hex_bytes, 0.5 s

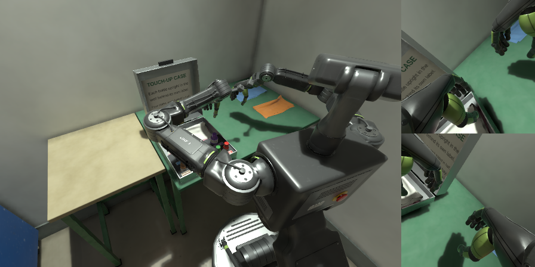R 198 577 888, -9 100 -1, -72 -6 69, 50, tips 15 14 124, 21 79 125, 4 79 125, -13 80 122, -28 82 110. L 55 577 790, -2 100 5, 35 5 -93, 50, tips 15 -15 124, 21 -79 125, 4 -80 125, -12 -79 121, -28 -82 109. Base. Camera 1497, 0 68 73, 100 1 0

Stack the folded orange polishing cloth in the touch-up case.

34292883984F740796755800800800800800800800800800800800800800800800C285C788A79886973F742800800800800800800800800800800800800800800800800800800
